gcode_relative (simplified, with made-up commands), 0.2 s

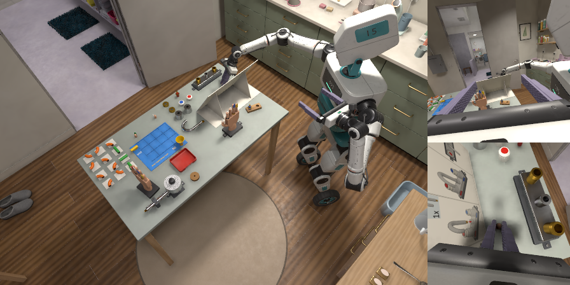R 642 -484 26, 40 7 -91, 18 -98 0, 17. L 326 146 472, 38 -92 -11, -92 -38 -2, 128. Base. Camera 871 992 1526, -4 -56 -83, -98 18 -7

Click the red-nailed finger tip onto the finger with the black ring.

T1 G91 G1 X-0.1 Y0.1 Z13.4 A0.0 B0.0 C0.0 S0.0
